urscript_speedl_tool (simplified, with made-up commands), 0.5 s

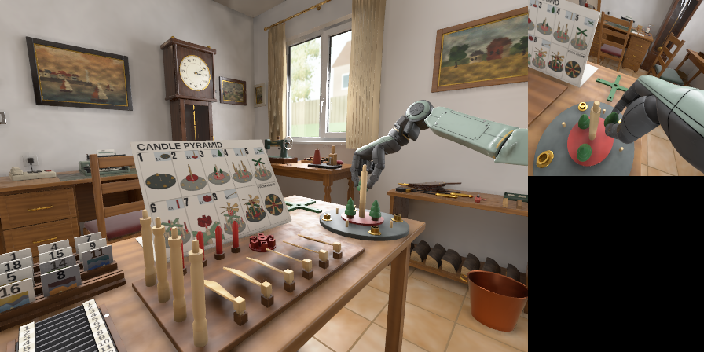R 320 148 784, -26 94 -23, -66 1 75, 11, tips 21 33 149, 21 74 151, 9 54 75, -14 51 67. Camera 273, 0 16 99, 100 1 0

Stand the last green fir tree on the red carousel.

speedl(in_tool([-0.030, 0.000, 0.079, 0.00, 0.00, 0.00]), a=5)
rq_move(255)
set_thumb([0.000, 0.000, 0.000])
set_index([0.000, 0.000, 0.000])
set_middle([0.000, 0.000, 0.000])
set_ring([0.000, 0.000, 0.000])
